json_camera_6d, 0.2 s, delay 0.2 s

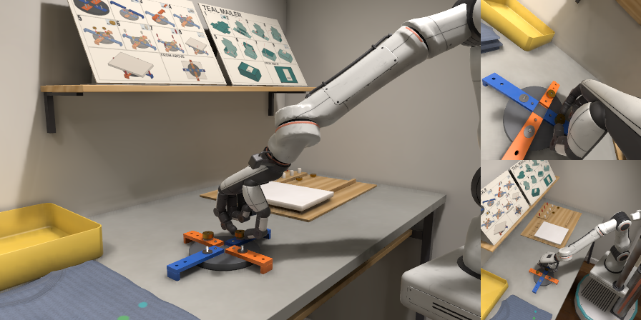R 2 176 899, 1 98 18, -74 -11 66, 13, tips 24 42 155, 25 89 157, 9 62 104, -14 59 93, -30 57 84. Base. Camera 358, 0 -98 -18
{"arm": {"position": [0.002, 0.176, 0.899], "rotation": [-0.670, 0.136, -0.729, -0.742, -0.112, 0.661], "gripper": 0.013, "thumb": [0.024, 0.042, 0.155], "index": [0.025, 0.089, 0.157], "middle": [0.009, 0.062, 0.104], "ring": [-0.014, 0.059, 0.093], "little": [-0.030, 0.057, 0.084]}, "base": [0.000, 0.000, 0.000]}

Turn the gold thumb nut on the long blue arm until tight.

{"arm": {"position": [0.002, 0.176, 0.899], "rotation": [-0.671, 0.137, -0.729, -0.741, -0.112, 0.662], "gripper": 0.008, "thumb": [0.008, 0.045, 0.155], "index": [0.041, 0.085, 0.157], "middle": [0.009, 0.062, 0.103], "ring": [-0.014, 0.059, 0.092], "little": [-0.030, 0.057, 0.084]}, "base": [0.000, 0.000, 0.000]}
